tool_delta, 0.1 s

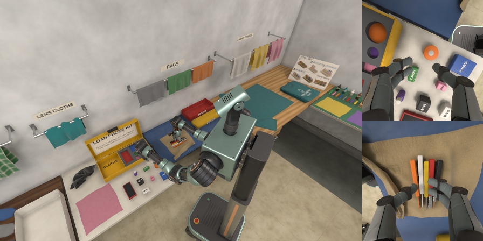R -71 1243 1061, -1 100 0, -54 0 84, 20, tips 0 -19 145, 12 18 146, -12 18 146. L -268 1206 826, 13 98 18, 83 0 -56, 40, tips 0 29 146, 12 -28 147, -12 -28 147. Base. Camera 2072, -2 69 73, 100 3 0

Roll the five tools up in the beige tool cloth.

R499499502500499501502t500499500i500500500m500501500 L500500500500500500499t500500500i500500500m500500500 B500500500
